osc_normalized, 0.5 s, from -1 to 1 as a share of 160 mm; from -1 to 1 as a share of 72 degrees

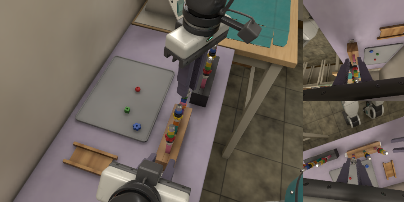R 370 -243 160, 1 0 -100, 51 86 0, 21. L 384 -72 111, -5 -70 -71, 100 -7 -1, 28. Base. Camera 355 151 605, 14 -59 -79, -96 -27 3

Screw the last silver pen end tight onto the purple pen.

[-0.001, -0.001, 0.000, -0.004, 0.002, 0.567, 0.67, 0.000, 0.000, 0.000, 0.000, 0.000, 0.000, 0.57, 0.000, 0.000, 0.000]
